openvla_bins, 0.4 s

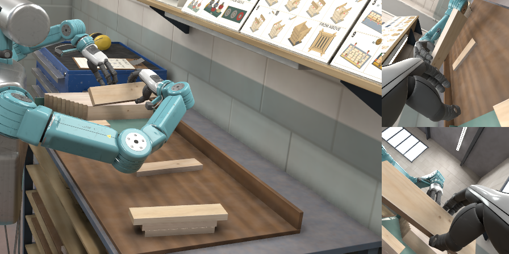R -179 -116 1886, -55 35 76, -31 -93 21, 52, tips 14 14 124, 22 80 125, 5 81 125. L -287 -150 2005, 32 87 37, -65 -9 76, 40, tips 15 -20 125, 21 -75 126, 4 -75 125. Base. Camera 696, 10 -95 -31

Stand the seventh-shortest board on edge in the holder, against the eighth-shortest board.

128 128 128 128 128 128 97 128 128 128 128 128 128 128 128 128 153 119 62 83 138 96 106 128 128 128 128 128 128 128 128 128 128 128 128
